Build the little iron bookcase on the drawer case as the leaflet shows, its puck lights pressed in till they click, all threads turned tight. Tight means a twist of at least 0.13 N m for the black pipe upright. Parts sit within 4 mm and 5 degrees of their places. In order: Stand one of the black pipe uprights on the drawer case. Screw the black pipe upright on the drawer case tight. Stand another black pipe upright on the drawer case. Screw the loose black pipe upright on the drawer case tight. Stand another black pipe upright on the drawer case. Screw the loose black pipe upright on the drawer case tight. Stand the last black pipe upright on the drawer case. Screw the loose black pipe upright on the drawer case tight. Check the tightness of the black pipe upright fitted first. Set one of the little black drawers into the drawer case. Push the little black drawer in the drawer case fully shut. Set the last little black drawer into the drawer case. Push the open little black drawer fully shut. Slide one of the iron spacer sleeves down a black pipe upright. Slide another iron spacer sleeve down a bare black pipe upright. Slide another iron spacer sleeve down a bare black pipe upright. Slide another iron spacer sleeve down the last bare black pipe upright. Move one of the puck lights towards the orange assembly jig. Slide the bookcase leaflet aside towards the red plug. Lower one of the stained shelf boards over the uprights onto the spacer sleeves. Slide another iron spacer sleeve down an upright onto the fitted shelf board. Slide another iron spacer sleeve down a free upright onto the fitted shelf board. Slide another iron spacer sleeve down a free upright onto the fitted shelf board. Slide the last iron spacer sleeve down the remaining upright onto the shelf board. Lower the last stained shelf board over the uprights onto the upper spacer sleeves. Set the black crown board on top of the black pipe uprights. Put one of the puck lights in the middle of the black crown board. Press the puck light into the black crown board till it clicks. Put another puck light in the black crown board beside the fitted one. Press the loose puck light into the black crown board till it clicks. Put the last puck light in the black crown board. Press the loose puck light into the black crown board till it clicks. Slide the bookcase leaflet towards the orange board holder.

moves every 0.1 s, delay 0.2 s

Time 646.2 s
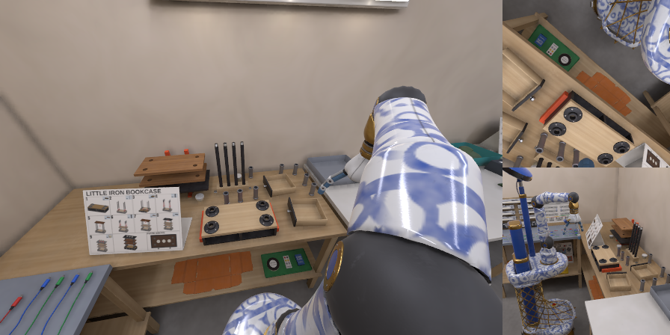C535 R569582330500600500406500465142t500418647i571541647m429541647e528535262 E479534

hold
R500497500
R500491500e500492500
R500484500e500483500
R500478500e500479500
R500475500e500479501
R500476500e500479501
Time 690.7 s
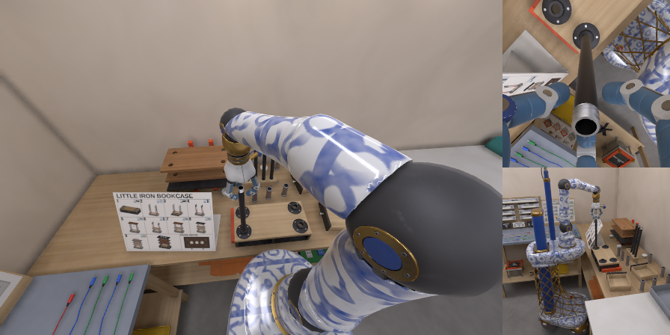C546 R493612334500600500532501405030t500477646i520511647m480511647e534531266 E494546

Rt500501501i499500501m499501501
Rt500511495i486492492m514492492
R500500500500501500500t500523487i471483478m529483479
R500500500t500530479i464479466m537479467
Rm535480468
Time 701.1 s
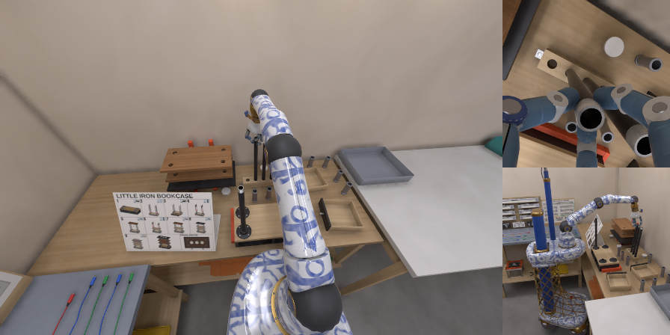C546 R508631429497598522600501509016t500485645i514508645m486509646e522571334 E494546

R502461488503500500500
R502455487503500501500t500525484i471484477m531480474
R503450485503499501500t500528481i468482472m534478469
R507455478501495499500t500529480i468481472m536478467
R512466469499489498500
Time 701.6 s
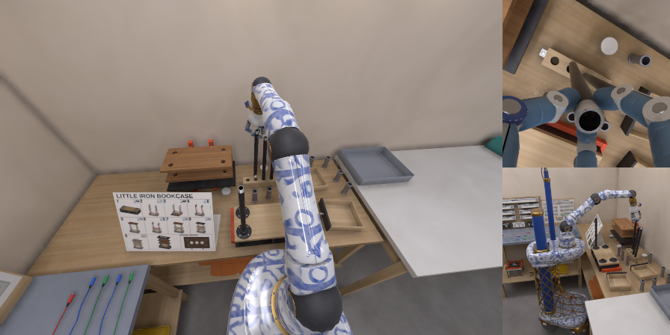C546 R508615424495596527600502509015t500485645i513508644m485509646e524561327 E494546

R516479464498485498500i469481473
R518489462497483497500
R518495462497482497500
R518497462497482497500
R518497463496482496500
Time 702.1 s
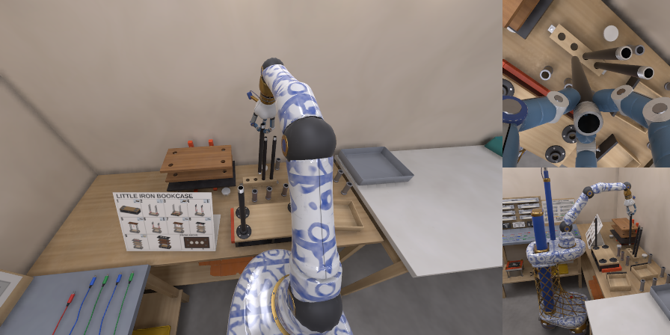C546 R515599408493597525596499530015t500485645i512508644m485508646e529546312 E494546

R517497463496482496500
R518498463496482497500
R518497462496482497500i470480474m536478466
R518497463496482496500
R518497463496482496500
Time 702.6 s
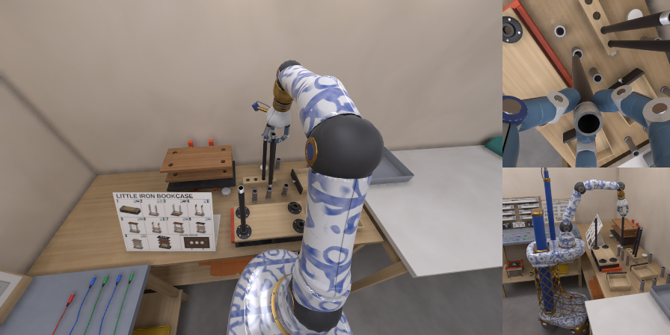C546 R525599387492598518580496560015t500486645i512508644m485508646e534537295 E494546

R518498464496482497500
R518499464496482497500
R517500465496483496500
R516501466496483496500
R515503467497484497500
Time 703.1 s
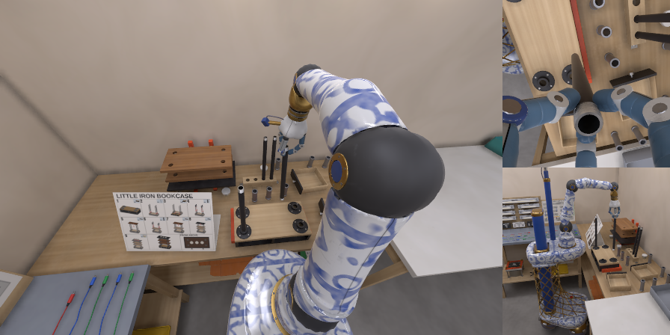C546 R534598367493599510555496583015t500486645i512508644m485508646e536532280 E494546

R515505469497485497500
R515506469497485497500
R515506471497485497500
R512505475497487497500t499528480i471480475m536477465
R509504481497491497500
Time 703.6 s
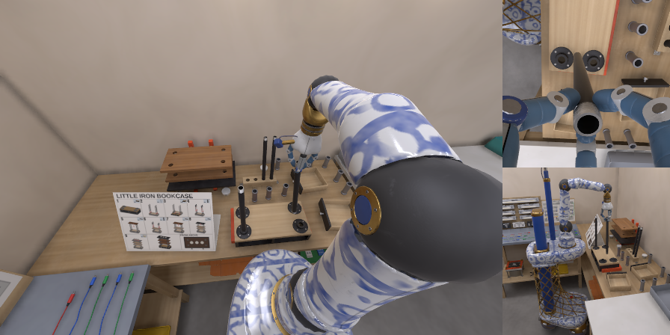C546 R542601350497600504528497596014t500486645i512508644m485508646e537531267 E494546

R505503489498495498500
R502502496
R501502499
R500503500
R500503500
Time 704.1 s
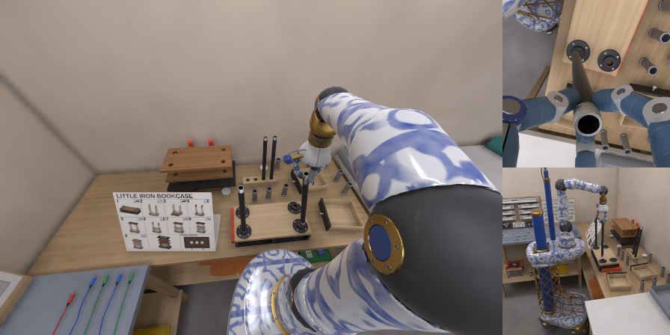C546 R547604341500600501514499599014t500485645i512508644m485508646e536531261 E494546

R500502500
R500502500
R500501500
R500500500t499529480i471480476m537477464
R500500500
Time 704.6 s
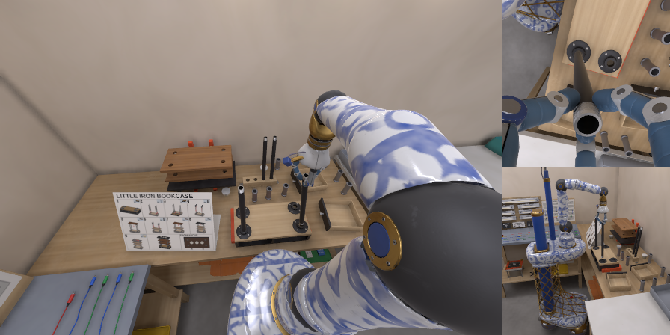C546 R547606341500600500514500599014t500485645i512508644m485508646e536531261 E494546

hold
hold
hold
R500500500
R500502500t499529480i472480477
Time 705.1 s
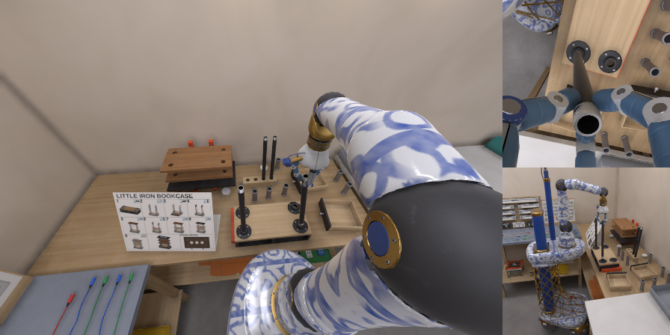C546 R547606341500600500514500599014t500485645i512508644m485508646e536531261 E494546

R501503500
R501502501
R501502501
R501502501t499529480m537477463
R501502501t499529480i472480478
